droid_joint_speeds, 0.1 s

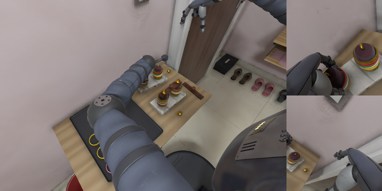R joints 61 69 -43 110 -114 82 -147, 540 -360 323, 0 0 -100, 100 0 0, 96, tips 15 -12 123, 24 105 124, 6 106 125, -10 40 66, -22 39 60. L joints 74 -1 -99 61 46 -52 67, 625 -113 77, -1 -5 -100, -97 26 0, 53, tips 15 -9 124, 24 -77 126, 6 -77 126, -10 -41 59, -21 -40 54. Torso joints 751. Base. Camera 209 222 645, 45 -35 -82, -65 -76 -3

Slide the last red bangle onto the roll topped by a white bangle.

[0.00, 0.00, 0.00, -0.01, 0.00, 0.00, -0.01, 0.00, 0.000, 0.000, 0.000, 0.000, 0.000, 0.000, 0.000, 0.000, 0.000, 0.000, 0.000, 0.000, 0.000, 0.000, 0.000, -0.02, -0.02, 0.00, -0.04, -0.01, 0.01, -0.01, 0.60, 0.000, 0.000, 0.000, 0.000, 0.000, 0.000, 0.000, 0.000, 0.000, 0.000, 0.000, 0.000, 0.000, 0.000, 0.000, 0.000, 0.000, 0.000, 0.00]
